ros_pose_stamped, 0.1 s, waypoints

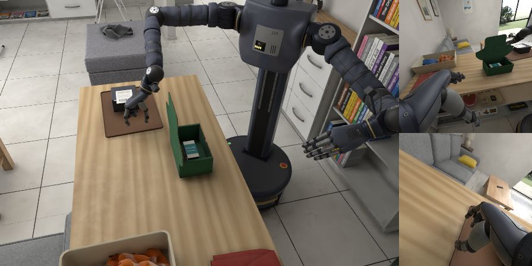R 613 -358 73, 16 18 -97, 73 -68 0, 41, tips 15 8 125, 15 85 126, 6 44 74, -10 40 66, -21 39 60. L 562 361 264, -18 -47 -86, -81 57 -14, 96, tips 15 12 123, 21 -106 124, 4 -106 125, -13 -107 122, -28 -104 102. Base. Camera 1366 372 927, -65 -36 -67, -51 86 3
right_pose: {position: {x: 0.6128, y: -0.3580, z: 0.0731}, orientation: {x: -0.910, y: -0.398, z: -0.108, w: 0.049}}
right_gripper: {position: 0.0408}
right_thumb: {thumb_x: 0.0151, thumb_y: 0.0084, thumb_z: 0.1245}
right_index: {index_x: 0.0150, index_y: 0.0849, index_z: 0.1255}
right_middle: {middle_x: 0.0065, middle_y: 0.0436, middle_z: 0.0742}
right_ring: {ring_x: -0.0098, ring_y: 0.0405, ring_z: 0.0658}
right_little: {little_x: -0.0209, little_y: 0.0395, little_z: 0.0596}
left_pose: {position: {x: 0.5615, y: 0.3611, z: 0.2642}, orientation: {x: 0.428, y: -0.865, z: 0.178, w: 0.191}}
left_gripper: {position: 0.0960}
left_thumb: {thumb_x: 0.0150, thumb_y: 0.0120, thumb_z: 0.1231}
left_index: {index_x: 0.0211, index_y: -0.1057, index_z: 0.1242}
left_middle: {middle_x: 0.0040, middle_y: -0.1062, middle_z: 0.1253}
left_ring: {ring_x: -0.0125, ring_y: -0.1069, ring_z: 0.1215}
left_little: {little_x: -0.0281, little_y: -0.1044, little_z: 0.1022}
base: {forward: 0.0000, left: 0.0000, turn_left: 0.000}

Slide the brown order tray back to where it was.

right_pose: {position: {x: 0.6321, y: -0.3724, z: 0.0282}, orientation: {x: -0.908, y: -0.400, z: -0.111, w: 0.050}}
right_gripper: {position: 0.0416}
right_thumb: {thumb_x: 0.0151, thumb_y: 0.0077, thumb_z: 0.1244}
right_index: {index_x: 0.0150, index_y: 0.0851, index_z: 0.1255}
right_middle: {middle_x: 0.0065, middle_y: 0.0436, middle_z: 0.0728}
right_ring: {ring_x: -0.0095, ring_y: 0.0404, ring_z: 0.0649}
right_little: {little_x: -0.0217, little_y: 0.0388, little_z: 0.0593}
left_pose: {position: {x: 0.5609, y: 0.3617, z: 0.2642}, orientation: {x: 0.428, y: -0.865, z: 0.178, w: 0.191}}
left_thumb: {thumb_x: 0.0150, thumb_y: 0.0119, thumb_z: 0.1231}
left_index: {index_x: 0.0211, index_y: -0.1056, index_z: 0.1242}
left_ring: {ring_x: -0.0126, ring_y: -0.1069, ring_z: 0.1215}
base: {forward: 0.0000, left: 0.0000, turn_left: 0.001}
